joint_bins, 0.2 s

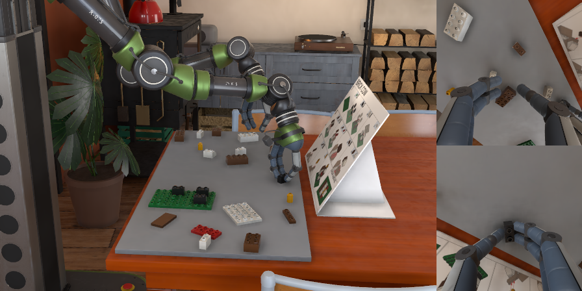R joints -18 36 47 -32 -72 -106, 670 -70 35, -8 8 -99, -66 74 12, 13, tips 0 -15 146, 12 15 147, -12 14 148. L joints -6 13 96 22 -75 146, 589 128 114, 0 0 -100, 76 -65 0, 25, tips 0 21 145, 12 -21 146, -12 -21 146. Torso joints 631. Base. Camera 604 -1505 610, -8 94 -33, 100 8 0

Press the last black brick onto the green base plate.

128 120 149 128 116 125 0 128 136 124 128 124 125 128 124 125 128 128 128 128 128 128 51 128 128 128 128 128 128 128 128 128 128 128 128 128
